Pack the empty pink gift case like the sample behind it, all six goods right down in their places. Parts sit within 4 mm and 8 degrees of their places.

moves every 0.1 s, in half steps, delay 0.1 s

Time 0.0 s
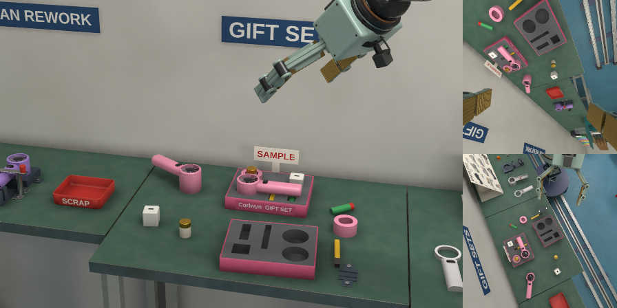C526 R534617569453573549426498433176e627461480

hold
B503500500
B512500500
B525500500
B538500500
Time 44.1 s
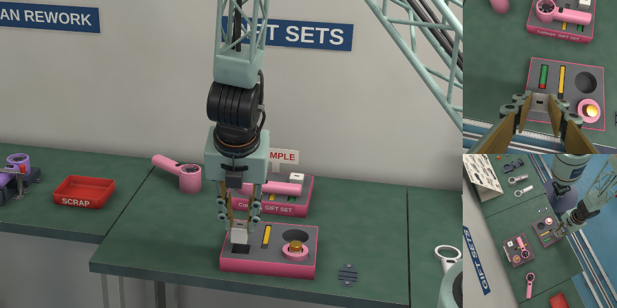C526 R509697574505594534599501485035e521501532

hold
hold
R500504500
R502510499
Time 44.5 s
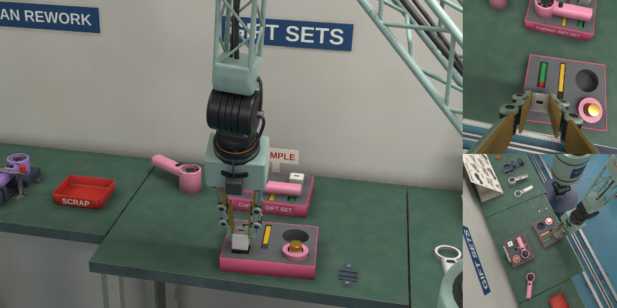C526 R510699574505594534599500485035e519503533

R500514500
R500516500
R500520500
R500522500
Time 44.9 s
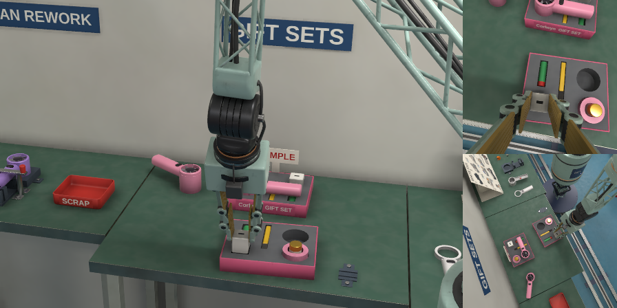C526 R510702574505594534599500485035e517505535

R500520500
R500518500
R500512500
hold
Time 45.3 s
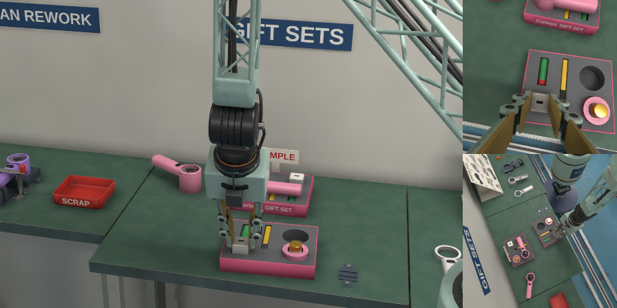C526 R510706574505594534599500484035e515509537

hold
R500500500500500500513
hold
hold
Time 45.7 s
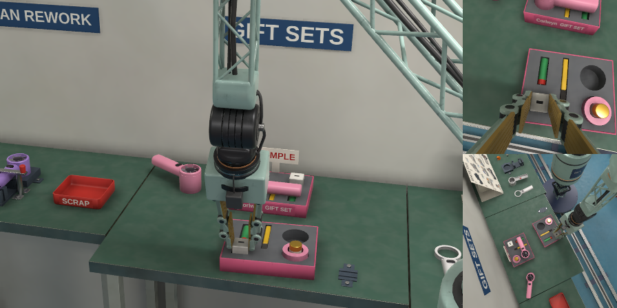C526 R510707574505594534599500485035e515510537

hold
hold
hold
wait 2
R500486500
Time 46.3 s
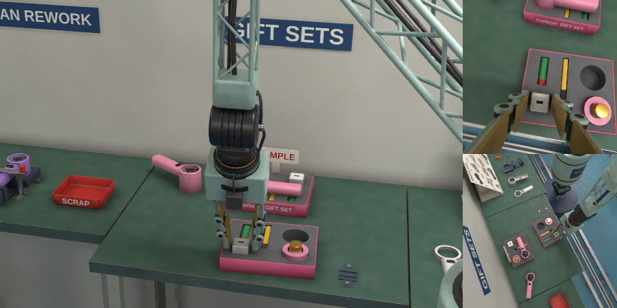C526 R510707574505594534599500485048e514510537

R498468504502500503500
R490452517503498508500
R484450535504494512500
R477460550505490516500
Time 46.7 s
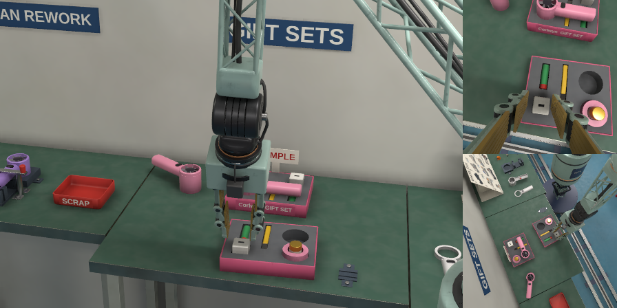C526 R509699576502593536599504486048e518505535

R473472561503488518500
R470484566502486519500
R470490566502484519500
R470492563500484517500
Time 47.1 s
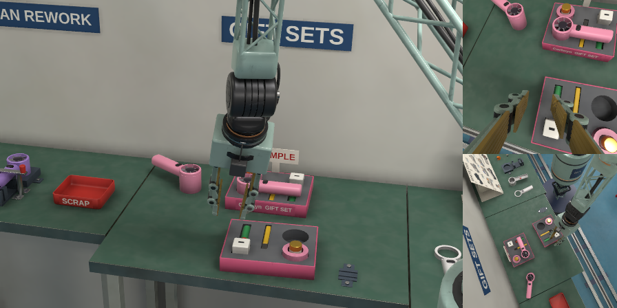C526 R503694589488592537599515495048e528500540

R472494562500484517500
R472494562499484516500
R470494560499484516500
R470494560501484514503
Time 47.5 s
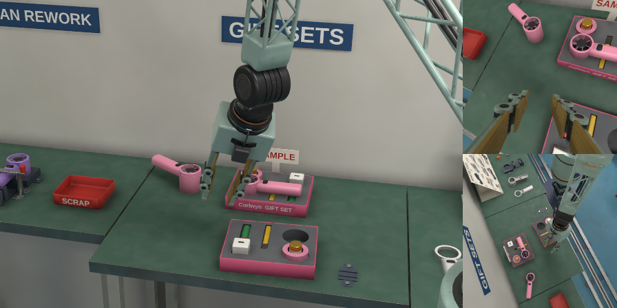C526 R497693602474590534597525506048e536502548

R472494562501482512500
R472494562500480510504
R472494562502480509500
R472494559503480508500
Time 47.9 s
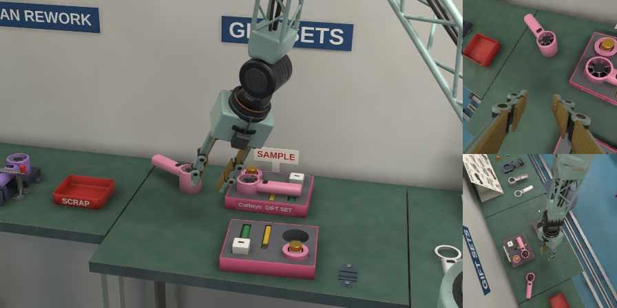C526 R492691615464588530593531518052e542504556

R470494560504480505500
R470494563505478504500
R471494565506478501500
R473494563506478498503
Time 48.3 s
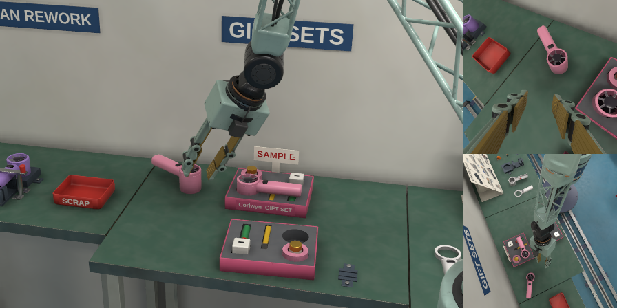C526 R485690630458587526588532535052e546510564

R472492562509478496500
R471490565511478494500
R470492566512478493500
R470492566514478492500
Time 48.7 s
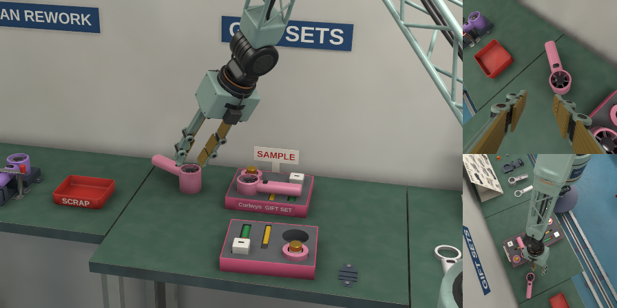C526 R480689641458588524583527549055e546513567

R470492566516478491500
R470494566516478488500
R470502566518478487500
R468510564519480485500
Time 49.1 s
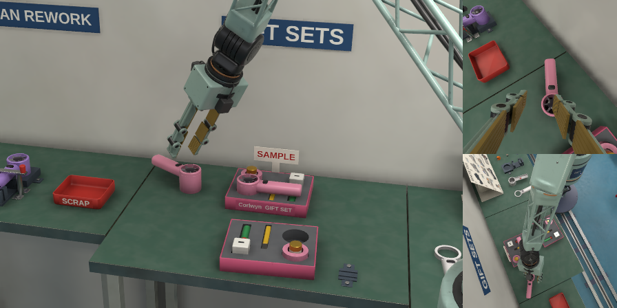C526 R475688655462589525575515564055e544519571

R469526561518484487500
R471536552514488489500
R483540530510492493500
R491530512
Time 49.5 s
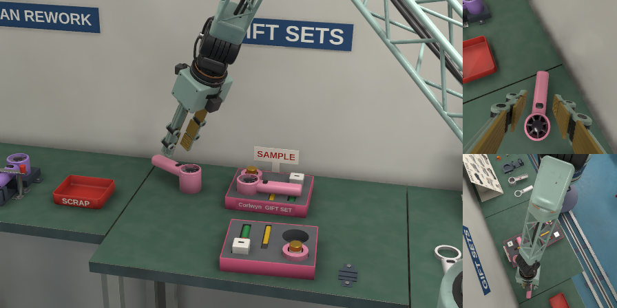C526 R470694667467590528568502573055e538529575

R496516501
hold
hold
hold
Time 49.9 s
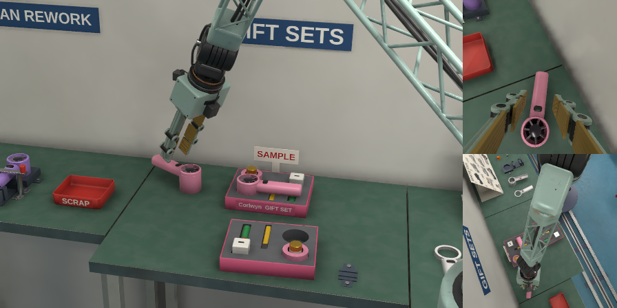C526 R469697667468590530568500574055e537532576

R499510498
R499522498500500500495
R500536500
R500542500500500500490
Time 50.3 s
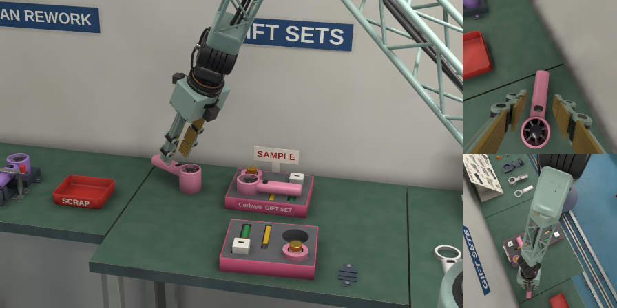C526 R469700667468590530568500574055e536534577

R500538500
R500526500
R500512500
hold
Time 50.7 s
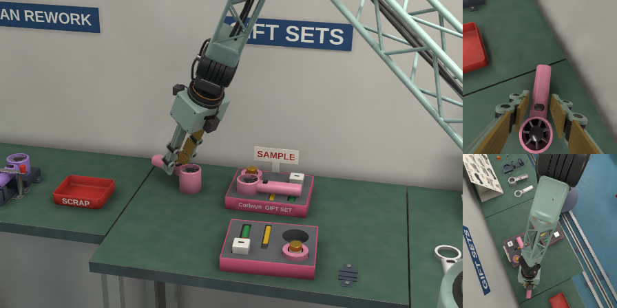C526 R469707667468590530568500574045e535539579

R500500500
R500500500500500500480
hold
hold
hold
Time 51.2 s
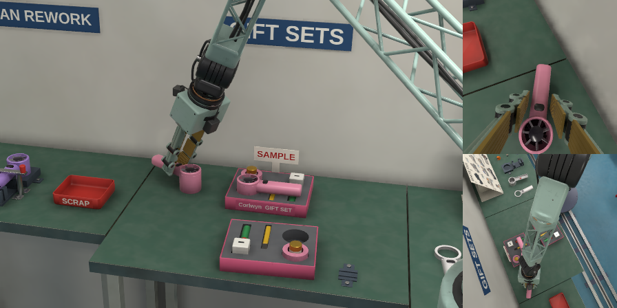C526 R469708667468590530568500574039e534539579

hold
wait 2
R500500500500500500490
hold
hold
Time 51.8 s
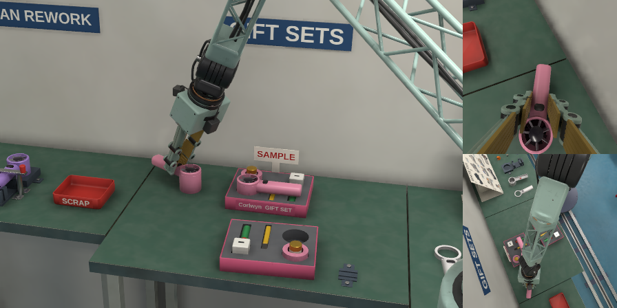C526 R469708667468590530568500574032e534539579

hold
hold
R500484500
R503466498
R514444485500496500500
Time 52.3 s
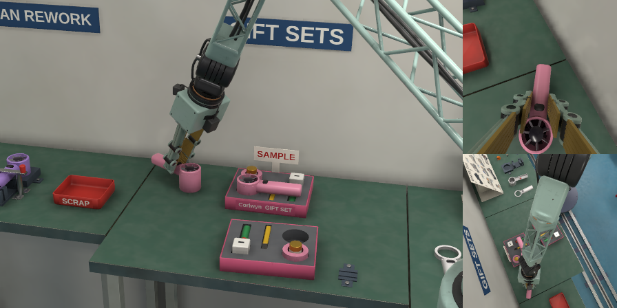C526 R469706667467590530568500574032e535539579

R526434468499492498500
R541436449499488498500
R554448432499484498500
R560466427497482500500
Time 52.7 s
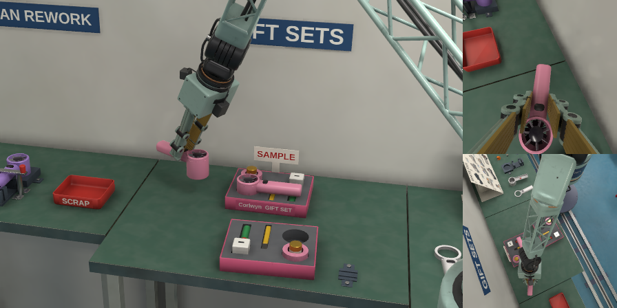C526 R475693659466589529563499578032e540526573

R562478423496482501500
R562488423494482499500
R563492417496482498500
R566492412496482498500
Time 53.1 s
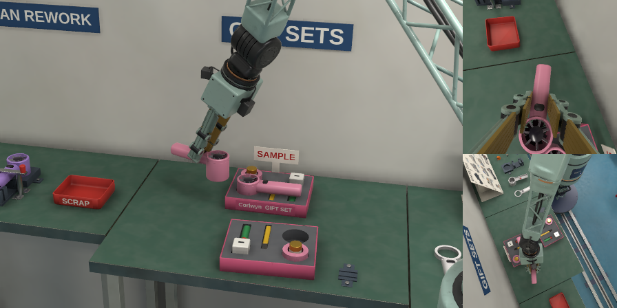C526 R487687644462589525553499585032e548513568

R572492410496480498500
R571492408496480498500
R570494407494480499500
R571494406494480499500
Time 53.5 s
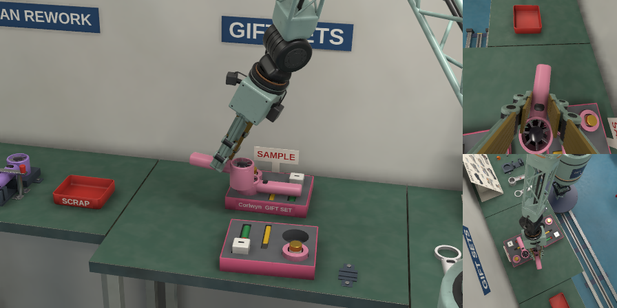C526 R502685626460589520541498591032e557504563

R573494407494480499500
R570496407496480498500
R569502410496480498500
R569514410496480498500
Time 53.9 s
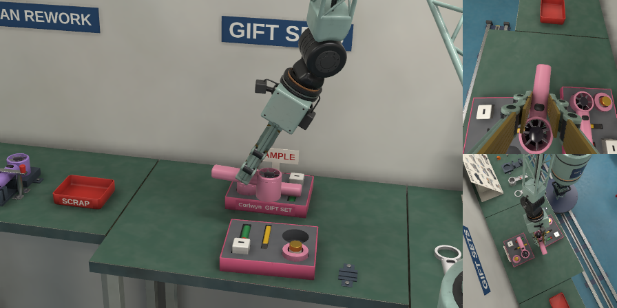C526 R516683607457589515529498596032e566496559

R564528416494480499500
R549546435494484499500
R532560456496490498500
R515556476496494498500
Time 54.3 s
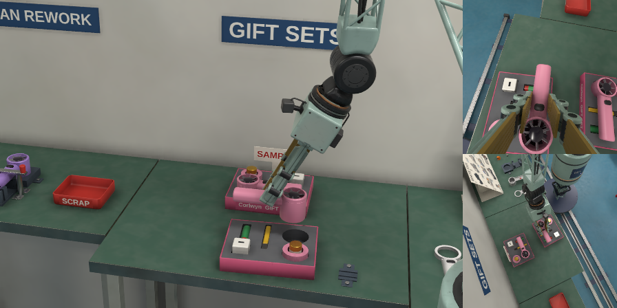C526 R528689592456589509517499598032e572497562

R506542491
R503522498
hold
hold
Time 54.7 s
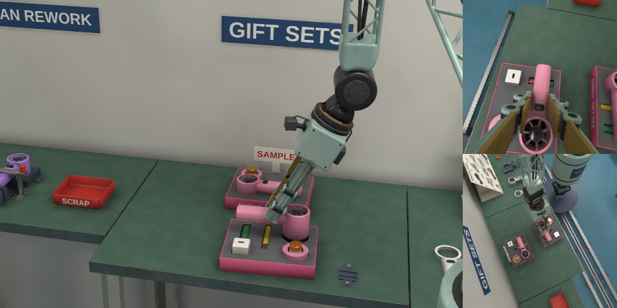C526 R529697590456590507516500599032e571504570

hold
R500504500
R500508500
R498514501
